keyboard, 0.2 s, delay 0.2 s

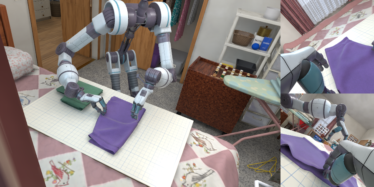R -127 934 1075, 52 82 -24, 81 -57 -18, 0, tips 22 51 151, 30 71 154, 6 69 153. L 103 838 1003, 0 100 1, 40 -1 92, 75, tips 21 -10 153, 30 -106 154, 5 -106 154. Base. Camera 978, 8 57 82, 99 -14 0

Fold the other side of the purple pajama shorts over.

R> z13 thumb 0 -2 1 index 0 1 0 middle 0 1 0
